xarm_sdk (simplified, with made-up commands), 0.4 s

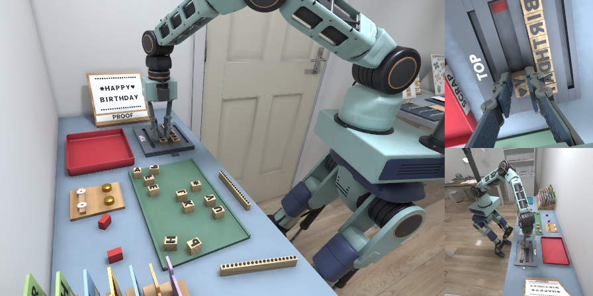R 569 -234 42, -1 0 -100, -96 -29 1, 23. Base. Camera 546 547 427, -21 -85 -48, -98 19 9
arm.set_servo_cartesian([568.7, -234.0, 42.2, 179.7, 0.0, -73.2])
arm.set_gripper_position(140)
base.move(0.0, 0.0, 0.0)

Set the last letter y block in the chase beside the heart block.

arm.set_servo_cartesian([568.6, -233.9, 41.2, 179.5, 0.1, -73.3])
arm.set_gripper_position(232)
base.move(0.0, 0.2, 0.0)
